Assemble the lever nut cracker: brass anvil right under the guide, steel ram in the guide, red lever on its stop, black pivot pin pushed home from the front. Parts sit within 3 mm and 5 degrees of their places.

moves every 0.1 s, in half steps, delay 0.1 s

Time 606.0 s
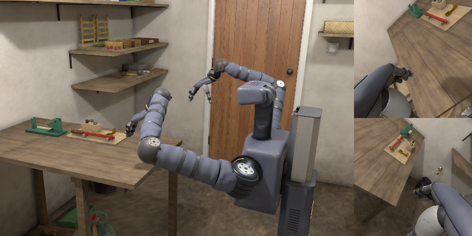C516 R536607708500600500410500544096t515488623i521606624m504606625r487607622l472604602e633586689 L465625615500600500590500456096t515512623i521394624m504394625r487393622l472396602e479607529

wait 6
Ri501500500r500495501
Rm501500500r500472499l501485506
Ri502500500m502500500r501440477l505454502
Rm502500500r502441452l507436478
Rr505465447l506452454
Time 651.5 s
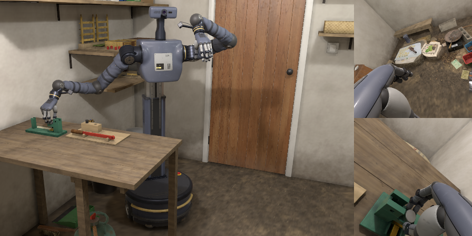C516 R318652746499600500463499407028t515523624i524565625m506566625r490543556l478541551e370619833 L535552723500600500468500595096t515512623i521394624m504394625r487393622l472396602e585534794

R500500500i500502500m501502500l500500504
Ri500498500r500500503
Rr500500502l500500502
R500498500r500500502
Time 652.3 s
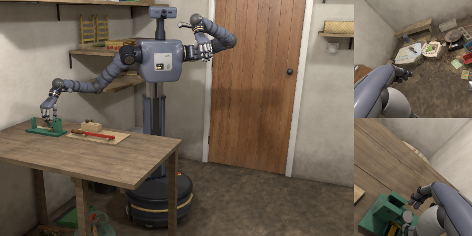C516 R318648746499600500463499407037t515521624i524573625m507573625r490541565l478540558e369618833 L535552723500600500468500595096t515512623i521394624m504394625r487393622l472396602e585534794

R545426482l500499501
R566432475
R580446471
R589460466501502498500
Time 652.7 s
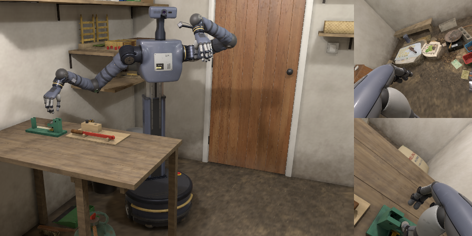C516 R327632743499600500463499407037t515521624i524573625m507573625r490541566l478539560e366615832 L535552723500600500468500595096t515512623i521394624m504394625r487393622l472396602e585534794

R594476464
R597490464
R597498464
R597502464
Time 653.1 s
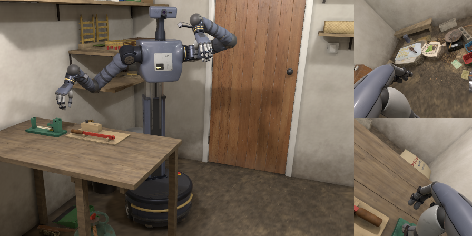C516 R348626736499600500462500407037t515521624i524573625m507573625r490541566l478539560e366616828 L535552723500600500468500595096t515512623i521394624m504394625r487393622l472396602e585534794

R594512464
R591526465
R582546470
R572564473
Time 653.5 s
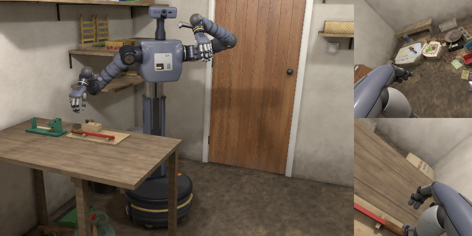C516 R369629728499600500462500407037t515521624i524573625m507573625r490541566l478539560e367618821 L535552723500600500468500595096t515512623i521394624m504394625r487393622l472396602e585534794

R561576477
R549580482
R532574489e524520510
R518560496498500499500e518512513
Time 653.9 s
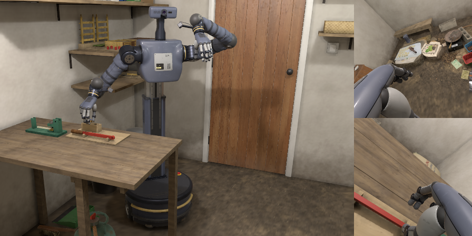C516 R383645723499600501462500407037t515521624i524573625m507573625r490541566l478539560e373624819 L535552723500600500468500595096t515512623i521394624m504394625r487393622l472396602e585534794

R507538499
hold
hold
hold
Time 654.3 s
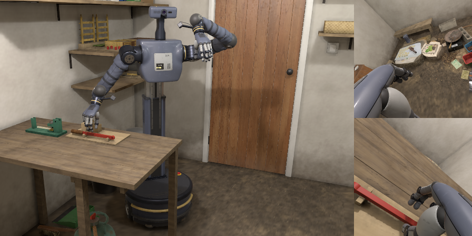C516 R386654722500600500462500407037t515521624i524573625m507573625r490541566l478539560e375626821 L535552723500600500468500595096t515512623i521394624m504394625r487393622l472396602e585534794

R500508500t500503500i500498500m500497500
R499518502t500505500i500496500m500495500
R499528502i500496500m500495500
R500534500t500505500i500496500m500495500
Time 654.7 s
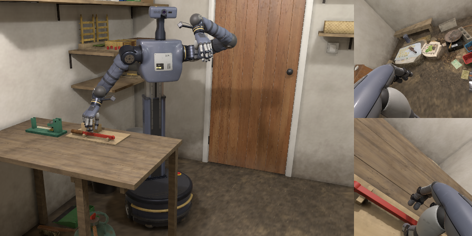C516 R386656722500600500462500407033t515523624i524571625m507570625r490541566l478539560e376626822 L535552723500600500468500595096t515512623i521394624m504394625r487393622l472396602e586534794

R500528500t500504500i500496500m500495500
R500518500t500504500i500496500m500495500
R500510500t500504500i500496500m500495500
Rt500504500i500496500m500495500
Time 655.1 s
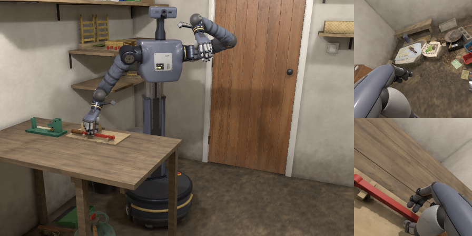C516 R385662722500600500462500407022t515528624i524566625m507564625r490541566l478539560e378627823 L535552723500600500468500595096t515512623i521394624m504394625r487393622l472396602e586534794

Rt500504500i500496500m500495500
Rt500504500i500495500m500495500
Rt500504500i500495500m500494500
Rt500505500i500495500m500500499
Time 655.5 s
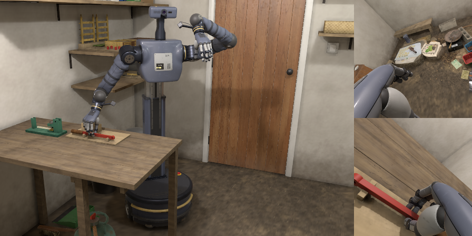C516 R385662722500600500462500407012t515533624i524561625m507559626r490541566l478539560e378627823 L535552723500600500468500595096t515512623i521394624m504394625r487393622l472396602e586534794

Rt500501500i500495500
Rt500503499i499499500m499496499
R499498502t501509497i499496498m499492498r500500499l501501499
R499480502t501515495i498493497m499490497r500500497l501500497
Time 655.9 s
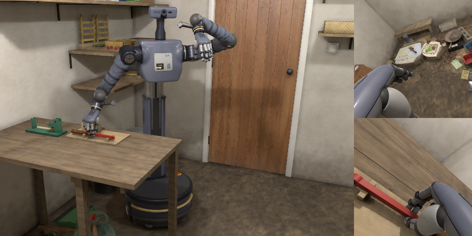C516 R385662722500600500462500407009t515534625i524558626m506559625r490541566l478539560e378627823 L535552723500600500468500595096t515512623i521394624m504394625r487393622l472396602e586534794

R496456503t502517494i499492497m500491496
R481434506m500490495r500500497l501500497
R464424513r500500497l501501497
R447420520t501516494
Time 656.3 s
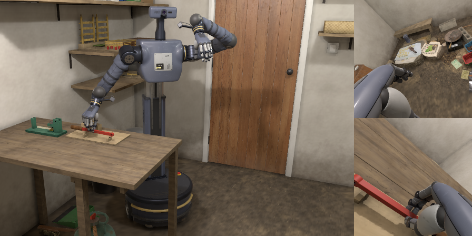C516 R384654723500600500462500407007t516535624i524557625m507557626r490540563l479539557e375625823 L535552722500600500468500595096t515512623i521394624m504394625r487393622l472396602e585534794

R433424527r500500497l500500498
R424436531r500501497l500500498
R419448533
R413462535t500516495r500501497l500501498
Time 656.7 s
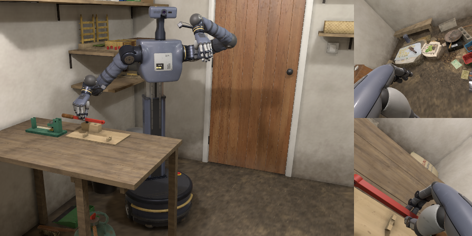C516 R369639728500600500462500407007t516535624i524557625m507557626r490541560l479540554e369619826 L535552723500600500468500595096t515512623i521394624m504394625r487393622l472396602e585534794

R408474536
R405486537
R405494537500500500500r500501499l500501499
R405498537
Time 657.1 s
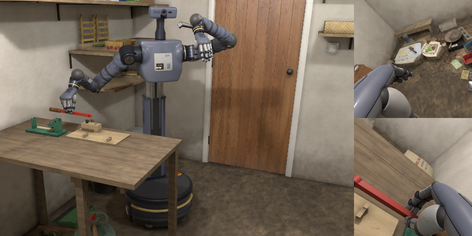C516 R349633736500600500462500407007t515535624i524557625m507557626r490541557l479541552e366615832 L535552723500600500468500595096t515512623i521394624m504394625r487393622l472396602e586534794

R405498537
R405498537
R405500537
R407504538
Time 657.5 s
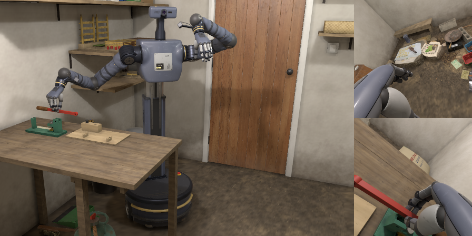C516 R327633744500600500463500407007t515535624i524557625m507557626r490542556l478541551e364612835 L535552723500600500468500595096t515512623i521394624m504394625r487393622l472396602e586534794

R407506538499498502500
R410510537
R416518534
R441528524
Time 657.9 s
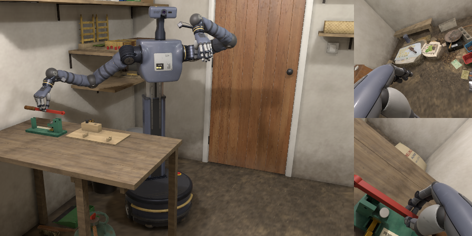C516 R306635752500600499464500407007t515535624i524557625m507557626r490542556l478541551e361608834 L535552723500600500468500595096t515512623i521394624m504394625r487393622l472396602e586534794

R469534513
R488522505
hold
hold
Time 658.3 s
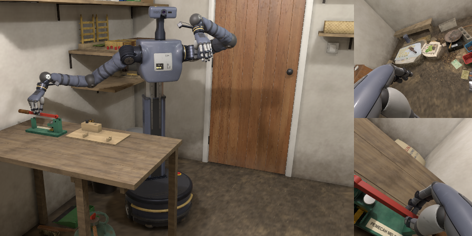C516 R297642755500600499463500407007t515535624i524557625m507557626r490542556l478541551e360608832 L534552723500600500468500595096t515512623i521394624m504394625r487393622l472396602e586534794

hold
R502498501
hold
R502496501i498494498m498489495r499501499
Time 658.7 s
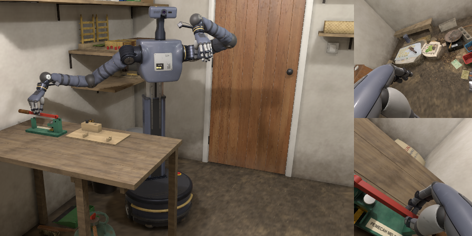C516 R297642755500600500463499407007t515535624i524557625m507557626r490542556l478541551e360608832 L535552723500600500468500595096t515512623i521394624m504394625r487393622l472396602e586534794

R503494499
R501494498
R500496500
R500502500
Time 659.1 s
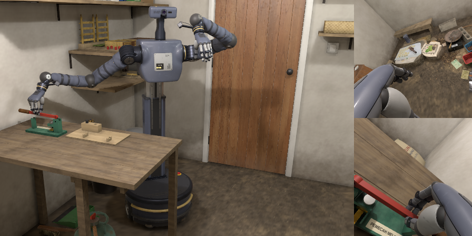C516 R297641755500600500463499407007t515535624i523557625m505557626r490543556l478541551e360608832 L535552723500600500468500595096t515512623i521394624m504394625r487393622l472396602e585534794

R502506501
R502508501
R500508500
R500508500498500499500
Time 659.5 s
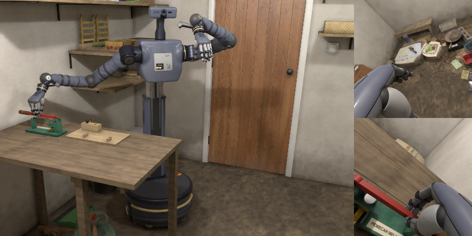C516 R297643755500600500463500407007t515535624i523557625m505557626r490543556l478541551e360608832 L535552723500600500468500595096t515512623i521394624m504394625r487393622l472396602e585534794

R500508500
R502508501496500498500
R502508501
R499508502
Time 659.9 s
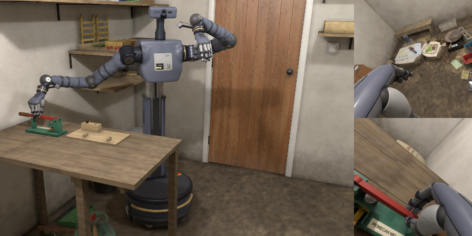C516 R297646755501600498464498407007t515535624i523557625m505557626r490543556l478541551e361609831 L535552723500600500468500595096t515512623i521394624m504394625r487393622l472396602e585534794

R500508500
R503506499
R505504498
R507502499
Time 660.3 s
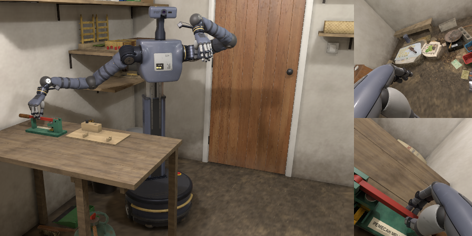C516 R297648755501600498464498407007t515535624i523557625m505557626r490543556l478541551e362610831 L535552723500600500468500595096t515512623i521394624m504394625r487393622l472396602e586534794

R508500497
Rt501515495m500489494
hold
R502500501
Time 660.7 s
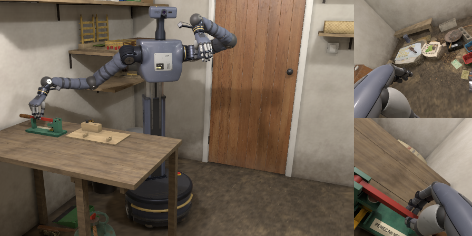C516 R298648754501600497464498407007t515535624i523557625m506556626r490543556l478541551e362611831 L535552723500600500468500595096t515512623i521394624m504394625r487393622l472396602e586534794

hold
R502500501t500514496i499495498m500490495
Rt500506498i500498499m500495498
Rt500499500i500501500m499500500
Rt500498500i500502500m499502500
Rt500497500i500503500m500503500
Rt500496500i500504500m500504500
Rt500492500i500509500m500511499r500499502l500499502
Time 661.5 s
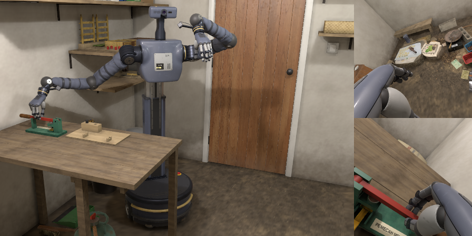C516 R299649754501600498464498407011t514532625i523559625m506559626r490543556l478541551e362611832 L535552723500600500468500595096t515512623i521394624m504394625r487393622l472396602e586534794

Rt501486500i500515500m500516499r500498506l501498505
Rr500499504l500499504
Rt500493500r501497504
Rm500502500r501498504l500500502
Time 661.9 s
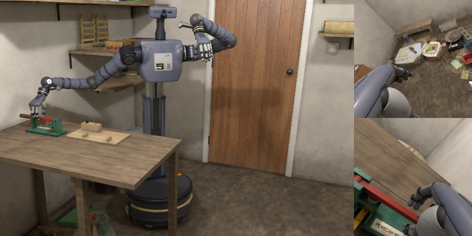C516 R299649754501600498464498407038t515520625i523573625m506573625r490541560l478540555e362611832 L535552723500600500468500595096t515512623i521394624m504394625r487393622l472396602e586534794

hold
Rr500500502
Rr500501501l500500502
Rr499501501
R500482500
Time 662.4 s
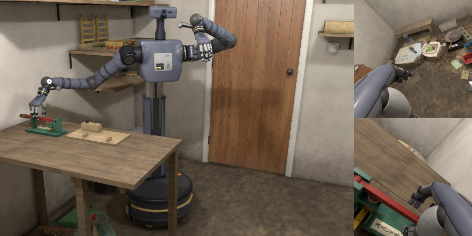C516 R299649754501600498464498407042t515518625i523575625m506576625r491539564l478540557e362611832 L535552723500600500468500595096t515512623i521394624m504394625r487393622l472396602e586534794

R502458501r500500501l501500501
R521448502r500500501e496486521
R549454505500504500500
R578470506500510500500l500499501
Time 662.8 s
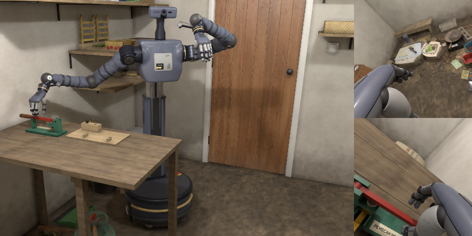C516 R300641754501600498464498407042t515518625i523575625m506576625r490540566l479540559e361609834 L535552723500600500468500595096t515512623i521394624m504394625r487393622l472396602e586534794

R598490505501512498500
R607500505503512499500
R607502505503512499500
R608504503501512498500
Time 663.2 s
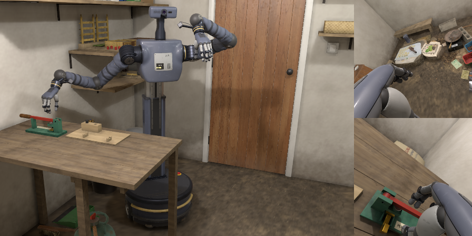C516 R320637756500600498456498410042t515518625i523575625m506576625r490540566l479539560e369614843 L535552723500600500468500595096t515512623i521394624m504394625r487393622l472396602e586534794

R608504503501512498500
R607502505501512498500
R607502505501512498500
R606506504503510499500
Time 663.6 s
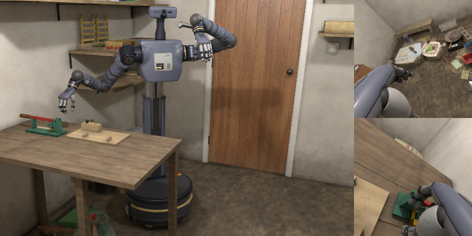C516 R344638757500600499447499415042t515518625i523575625m506576625r490540566l478539560e380620849 L535552723500600500468500595096t515512623i521394624m504394625r487393622l472396602e586534794

R602508502503510499500
R580520502501508498500
R547538501501504498500e530510515
R520534501500502500500e510498516
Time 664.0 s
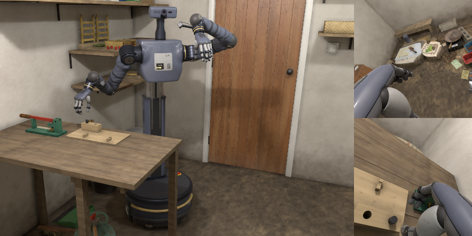C516 R366640758500600499441499420042t515518625i523575625m506576625r490540566l478539560e390626851 L535552723500600500468500595096t515512623i521394624m504394625r487393622l472396602e586534794

R505516503e500496509
R500502500e499498502
hold
Rt500503500i500499500m500499500
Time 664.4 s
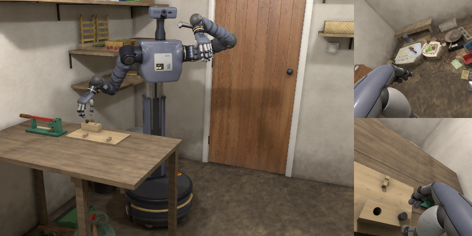C516 R368645759500600499440499420042t515518625i523575625m506576625r490540566l478539560e391626853 L535552723500600500468500595096t515512623i521394624m504394625r487393622l472396602e585534794

R500508500501500498500t500506500i500496500m500495500
R498518499t500506500e493492505
R496528498t500506499i500496500m500495500e485484512
R498534499t500505500i500496500m500495500e493486514
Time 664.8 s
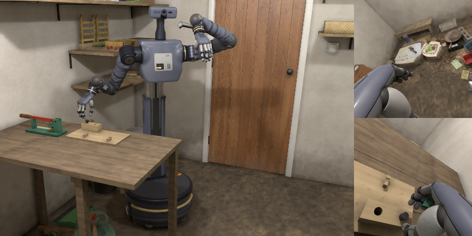C516 R368647758501600500440500420034t515523625i523572625m506572625r490540566l478539560e391625854 L535552723500600500468500595096t515512623i521394624m504394625r487393622l472396602e585534794

R500530500t500505500i500496500m500495500
R500522500i500496500m500495500
R500514500t500505500i500496500m500495500
Rt500505500i500496500m500495500
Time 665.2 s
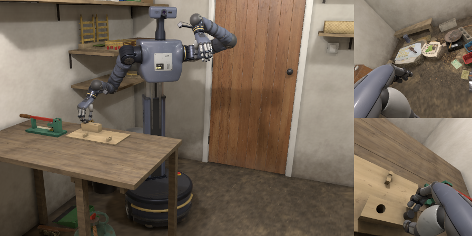C516 R368653758501600500440500420023t515528625i523568625m506566625r490540566l478539560e391623856 L535552723500600500468500595096t515512623i521394624m504394625r487393622l472396602e585534794

Ri500496500m500495500
Rt500505500i500496500m500495500
Rt500505500i500495500m500495500
Rt500500499i500495500m501500500
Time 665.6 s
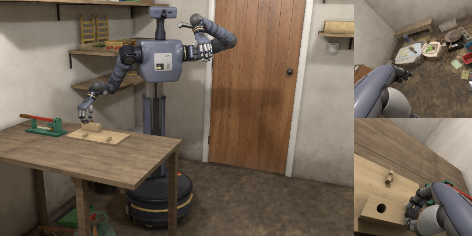C516 R368654758501600500440500420014t515533625i523563625m506561625r490540566l478539560e391624856 L535552723500600500468500595096t515512623i521394624m504394625r487393622l472396602e585534794

Rt500500499i500497500m500501499
Rt501509497i500498499m500496498l500500499
Rt502517495i499496498m499492497r500500497l501500497
Rt501515496m500493498
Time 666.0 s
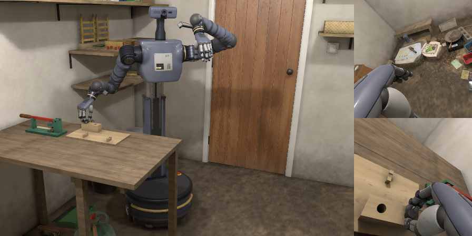C516 R368654758501600500440500420012t515533624i524560626m506560625r490540566l478539560e391624856 L535552723500600500468500595096t515512623i521394624m504394625r487393622l472396602e585534794

Rt501515495i499493497m500493497r500500497l501501497
R502484501i499493498r500500497l501501497
R500464500m499492497r500500497
R500450500r500500497l500500498
